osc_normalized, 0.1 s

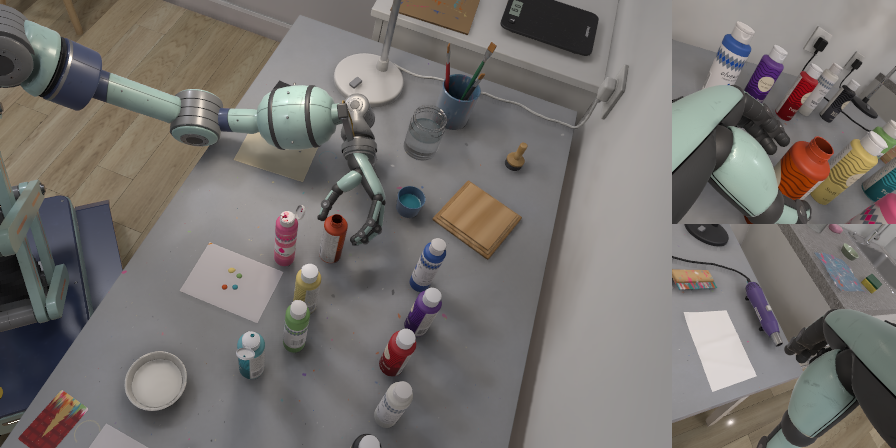R 589 18 1038, 0 0 -100, 100 0 0, 96, tips 15 -12 123, 21 106 124, 4 106 125, -13 107 122. L 413 691 859, 48 -77 -42, -85 -53 0, 57, tips 15 -12 124, 21 -84 126, 4 -84 125, -12 -83 122. Camera 898 395 1722, -47 28 -83, 35 93 11

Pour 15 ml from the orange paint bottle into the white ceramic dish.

[0.000, 0.000, 0.000, 0.000, 0.000, 0.000, -1.00, 0.000, 0.000, 0.000, 0.000, 0.000, 0.000, 0.000, 0.000, 0.000, 0.000, 0.000, 0.000, 0.003, -0.007, -0.005, 0.000, 0.000, 0.000, -0.09, 0.000, -0.026, 0.000, 0.000, 0.008, 0.000, 0.000, 0.000, 0.000, 0.000, 0.000, 0.000]
